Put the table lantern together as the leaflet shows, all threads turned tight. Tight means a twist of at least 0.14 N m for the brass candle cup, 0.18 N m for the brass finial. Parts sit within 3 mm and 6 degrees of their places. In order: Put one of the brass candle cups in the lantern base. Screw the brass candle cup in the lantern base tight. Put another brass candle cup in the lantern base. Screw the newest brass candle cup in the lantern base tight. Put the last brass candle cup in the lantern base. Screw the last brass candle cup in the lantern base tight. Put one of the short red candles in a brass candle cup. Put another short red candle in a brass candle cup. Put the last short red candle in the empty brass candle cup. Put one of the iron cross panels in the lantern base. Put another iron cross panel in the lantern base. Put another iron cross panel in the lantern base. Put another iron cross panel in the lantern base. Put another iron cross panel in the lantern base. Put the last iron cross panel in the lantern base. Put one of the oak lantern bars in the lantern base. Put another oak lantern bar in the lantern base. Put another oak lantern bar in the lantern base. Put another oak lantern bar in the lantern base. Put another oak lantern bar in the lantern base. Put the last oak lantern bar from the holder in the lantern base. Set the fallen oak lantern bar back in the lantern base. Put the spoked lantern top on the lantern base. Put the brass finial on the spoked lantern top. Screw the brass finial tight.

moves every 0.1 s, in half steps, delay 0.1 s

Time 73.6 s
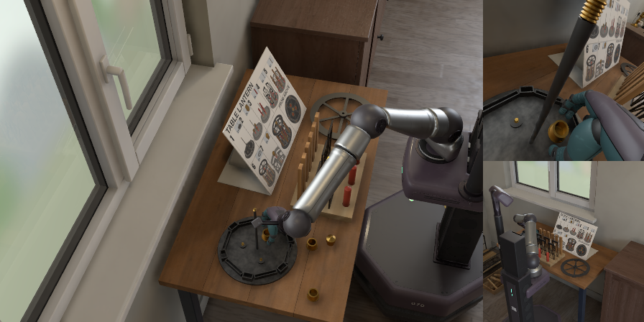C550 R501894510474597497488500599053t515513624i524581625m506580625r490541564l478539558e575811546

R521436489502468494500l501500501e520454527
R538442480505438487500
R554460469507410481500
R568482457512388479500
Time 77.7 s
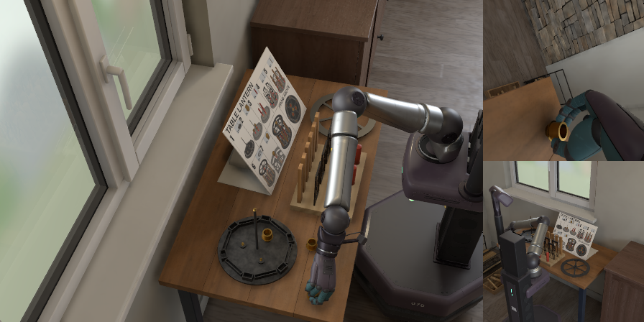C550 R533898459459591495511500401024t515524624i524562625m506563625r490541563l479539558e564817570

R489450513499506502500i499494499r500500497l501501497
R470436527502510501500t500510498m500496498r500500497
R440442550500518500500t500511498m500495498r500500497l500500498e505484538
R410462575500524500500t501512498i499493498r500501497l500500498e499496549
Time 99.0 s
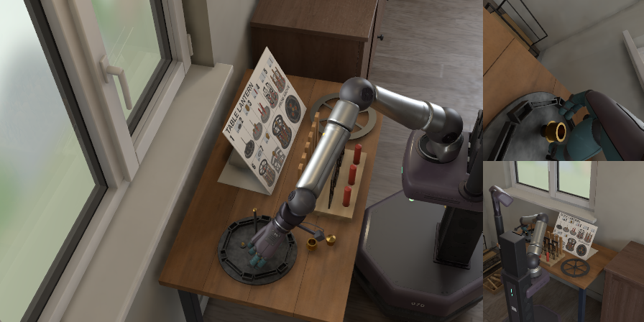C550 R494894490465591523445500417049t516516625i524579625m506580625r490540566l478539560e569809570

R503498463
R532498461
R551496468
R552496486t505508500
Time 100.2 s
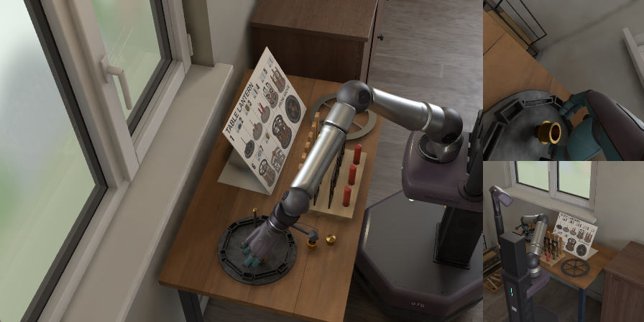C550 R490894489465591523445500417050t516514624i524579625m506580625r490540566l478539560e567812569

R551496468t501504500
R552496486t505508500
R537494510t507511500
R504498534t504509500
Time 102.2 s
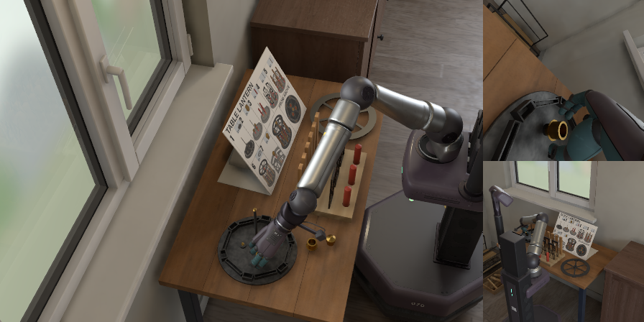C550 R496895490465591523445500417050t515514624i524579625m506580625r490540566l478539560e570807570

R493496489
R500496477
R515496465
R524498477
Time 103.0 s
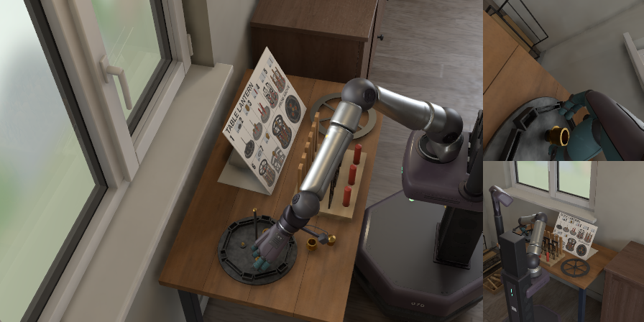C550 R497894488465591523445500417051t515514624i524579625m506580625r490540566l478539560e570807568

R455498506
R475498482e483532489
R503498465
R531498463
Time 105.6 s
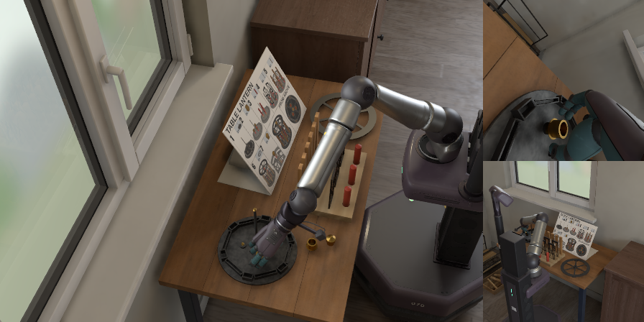C550 R496895490465591523445500416046t515516625i524578625m506578625r490540566l478539560e570807570

R502498501500486500500t500505500i500495500m500495500
R502498501500482500500t500505500i500495500m500495500
R502498501500480500500t500505500i500495500m500495500
R501498503500486500500t500505500i500495500m500495500
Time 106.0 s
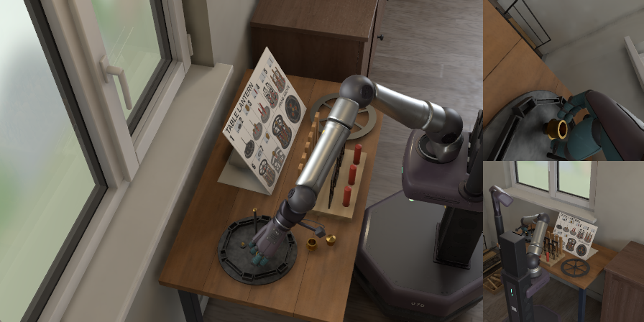C550 R496895490463591521451500413033t515523625i524571625m506571625r490540566l478539560e569808572

R504498501500492500500t500501500i500495500m500495500
Ri500495500m500495500
Ri500495500m500495500
Rt500507498i499498499m500498499
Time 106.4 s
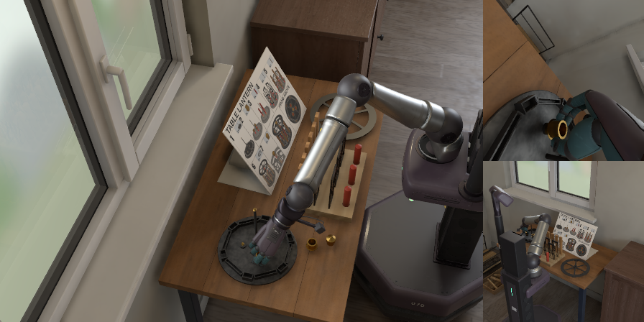C550 R496895490462591519457500410026t515524625i524565626m506565626r490540566l478539560e568809575

Rt501516496i499495498m500495497r500500498l501501498
Rt502523493i498491497m499492496r500500497
Rt502523493i498490497m499490496l501501497
R502498501500506500500r500500497
R500498500500518500500i499489497r500500497l501500498
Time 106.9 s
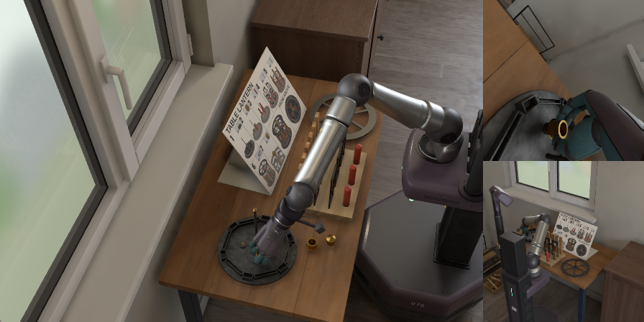C550 R496895490462591519457500410023t515527624i523565625m506564625r490540563l479540558e568809575

R501498498500532500500l500500498e511488459
R499496497499544502500r500500497l500500498
R499496497499550502500
R498496499499552502500t505522493i498491497r500501497l500501498
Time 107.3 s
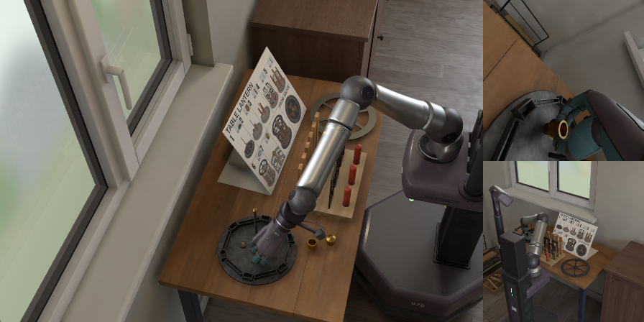C550 R496895490466591524443500418022t513527624i524564625m506564625r490540560l479540555e570807569

R498496499502552501500
R498496499502554501500
R498496499502554501500t507522493r500501498l500501498
R497496501501554503500
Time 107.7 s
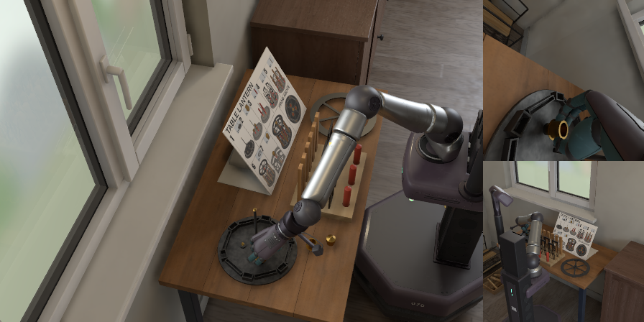C550 R496895490475591534421500439022t512527624i524563625m506564625r490541558l478541553e572807559

R497496501500554500500e498534448
R497496501500554500500t508522493r500502499
R497496501500550500500
R499496504502544501500
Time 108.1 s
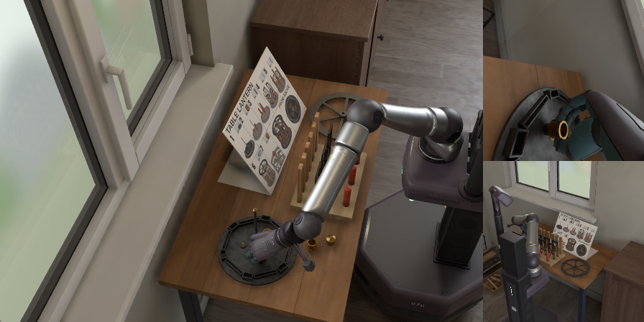C550 R495895490487591539405500468022t511527624i525563624m506564625r490542556l478542551e573812550

R500496500502530501500t509523493
R503498499502516501500
hold
R503496497t510522493i497490497m500494497
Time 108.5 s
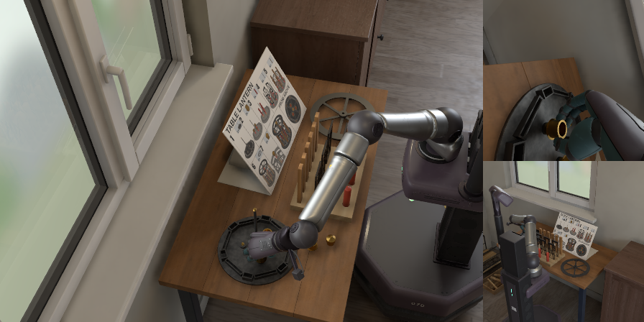C550 R495895491495591542401500488021t512527624i524564625m506561624r490543555l478542551e573816544

hold
Rt510521494m500494498
Rt505510498i499495499m500497499
Rt500499500i501500500m499500500
Rt500498500i501502500m500502500
Rt501496500i500504500m500504500
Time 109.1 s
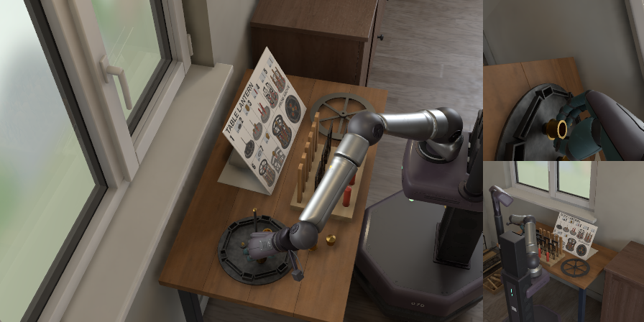C550 R495895490495590542401500488024t511525624i524565625m505563625r490543555l478542551e573816543

Rt502494500i500508500m501509500r500498502l500499502
Rt503495500i500506500m501510500r500499504l501498503
Rt502498500i500503500m501506500r500498507l501498505
Rt502500500l500499503
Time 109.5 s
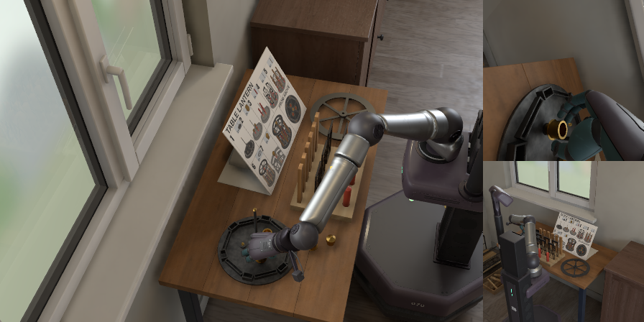C550 R495895490495590542401500488038t513520624i524572625m506573625r490542559l478540553e573817543

R501500503500494500500t501501500r500500504l500500502
R504500501500484500500r500500502l500500502
R504498501500462500500r500500502
R508496501500436500500e497458565
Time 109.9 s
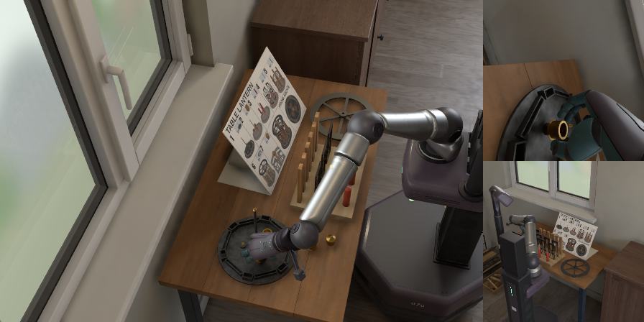C550 R495895490493590542402500483037t515520624i524572625m507573625r490541564l478539557e573816544

R507498503500430500500r500500502l501500502
R507498503498444499500r500499501
R506498502498466499500r500499501
R504498501498484499500
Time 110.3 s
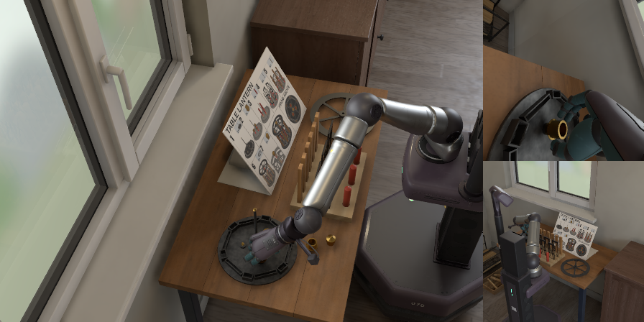C550 R495895490478590537414500449037t515521624i524572625m507573625r490541566l479539559e573809554

hold
R502498501
hold
Rt500501500
Rt500505500i499496500m500496500
hold
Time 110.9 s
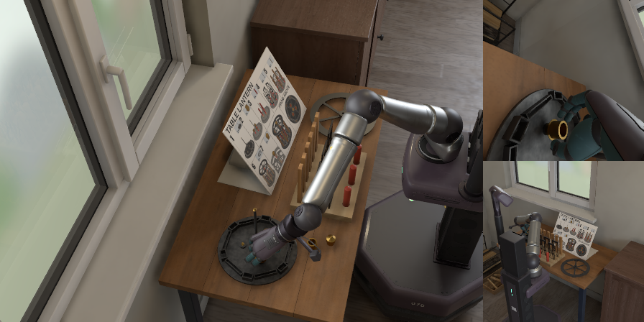C550 R495895490477591535417500445037t515521624i524572625m507573625r490540566l479539559e572808557

Rt500505500i500496500m500496500
Rt500504500i500496500m500496500
Rt500499500m500496501
Ri500496501m500496501
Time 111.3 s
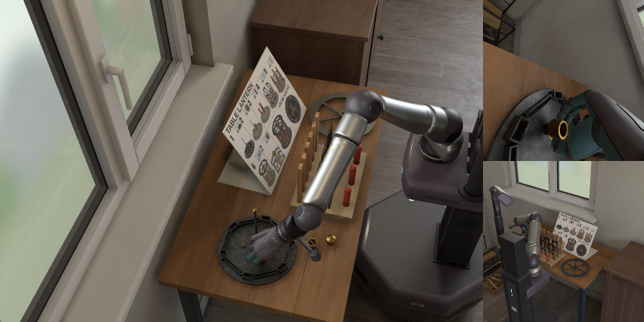C550 R496895490477591535417500445027t515525625i524567625m506567625r490540566l479539559e572808557

Ri500496500m500495500
Ri500500499m500494500
Rt501507499i499496499m500497499
Rt502517496i499491498m499493496r500500498l500500498
R504498501499506502500t502526492i498487496m499488494r500500497
R502498501499516502500t502523493i498488496m499489495l501500497
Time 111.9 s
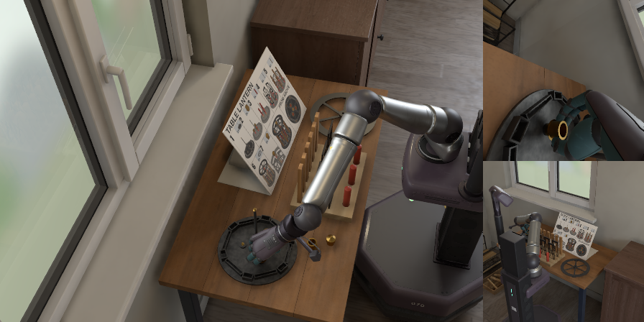C550 R495895490477591535417500445023t515526624i524564625m506564626r490540566l479539559e572808557

R500498500500528500500t502523493i498487496m500488495r500500497
R499496502500538500500r500500497l501500498
R497496501500544500500t504526491i498486495m500487494l500500498
R499496502502548501500t506527491r500500497l500500498
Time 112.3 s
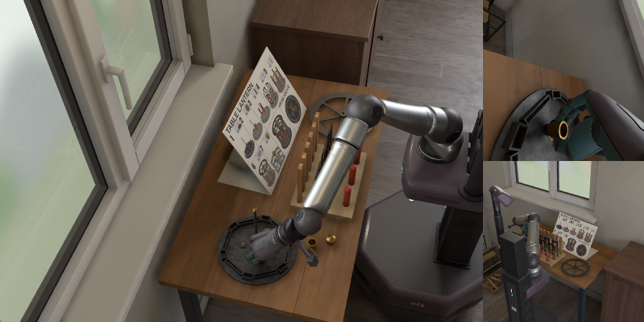C550 R495895490482591538410500457022t513526624i524563625m507563625r491540562l479539556e573810553

R499496502502546501500i497487496l500500498
R500496504502540501500t509527491r499500497l500501498
R500496504500528500500
Rt512527491m498487495r500501498l500501498
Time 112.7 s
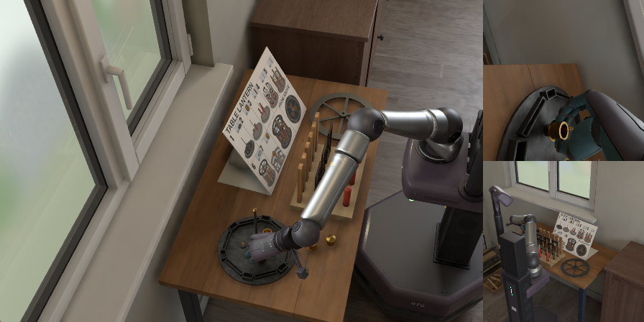C550 R495895490492591542402500482022t509526624i524562625m507563625r490540559l479540553e573815545

hold
hold
Rt512527490i497486495r499502499l500501499
Rt511526492i497487495m500490496r499501500l500501500
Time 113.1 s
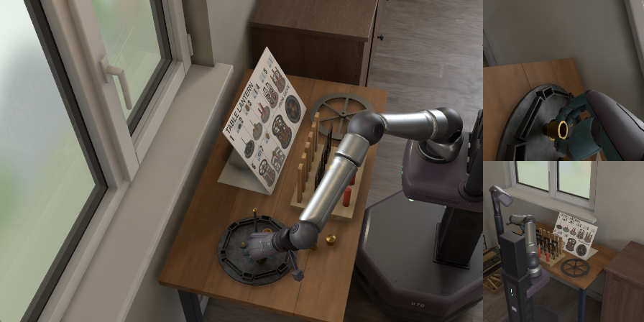C550 R495895490495591542401500488021t511527624i524563625m506562625r490542556l478541551e573816543

Rt506513497i499493498m500495498
Rt500499500i501500500m500500499r501499500l500499500
Rt500497500i500502500m500502500r501499500
Rt500496500i499504500m500504500
Rt502490500i499512500m500512500r500499502l501499502
Rt503488500i499517500m500517500r500499504l501499505
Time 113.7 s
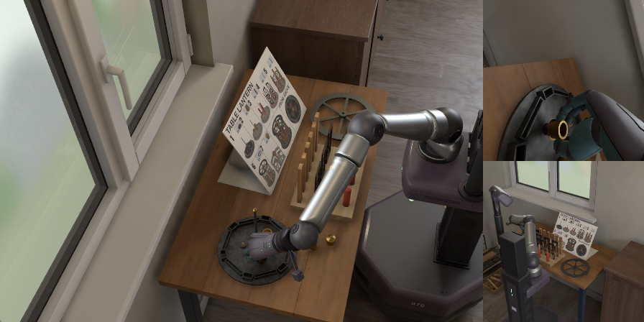C550 R495895490495591542401500488029t510523624i524567625m506566625r491541557l478541551e573816543

Rt503492500i500512500m500513500r499501505
Rt503497500i500505500m500505500r499500506
Rl500500502
Rr500500502
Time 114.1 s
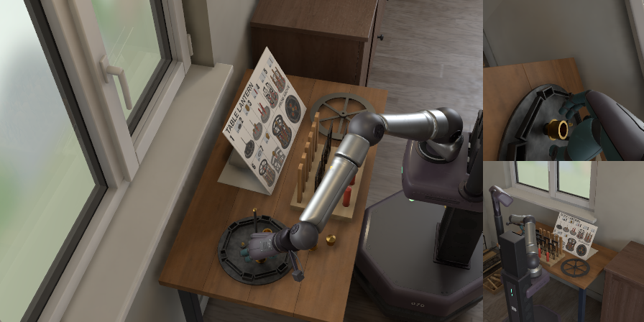C550 R495895490495591542401500488053t514513624i524581626m506581625r490540563l479540556e573816543

R502492501r500500502l500500502
R504482501
R516462497496492500500l500500502
R538442491492480499500m501500500e514444542
R570438486482456495500e524414578
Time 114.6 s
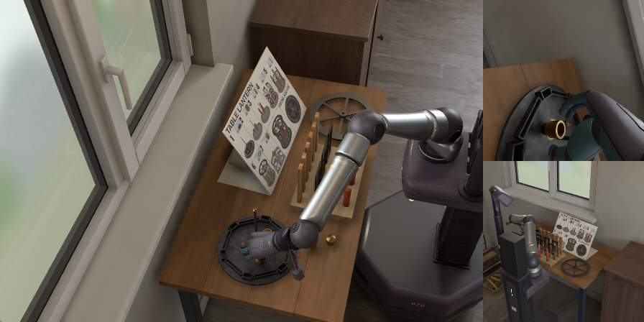C550 R496892490495591541401500487053t515513624i524581626m506580625r490540566l478540558e574815544

R605450482474432490500e531400610
R629470498468416483500e534404641
R637486522465408478500e527426664
R627508555469406473500e505470684
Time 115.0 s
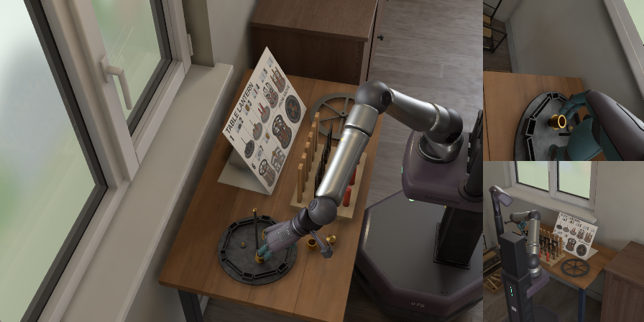C550 R510884487487596526411501454053t515513624i524581626m507580625r490540566l478540559e579798561

R611528581473410470500e476530705
R584538583478424474500
R554540566484446481500
R532530540490466488500
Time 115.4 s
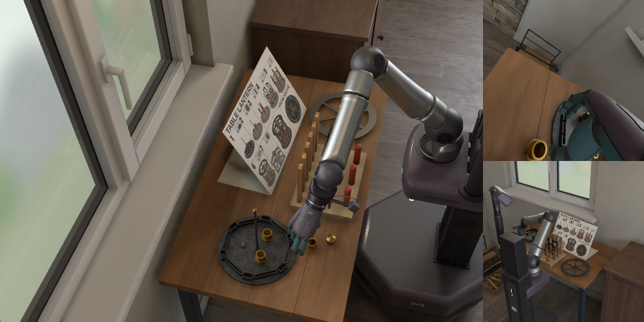C550 R530888497495600505447502415053t515513624i524581626m507580625r490540566l478540559e577798593

hold
hold
R503500503
R501500503
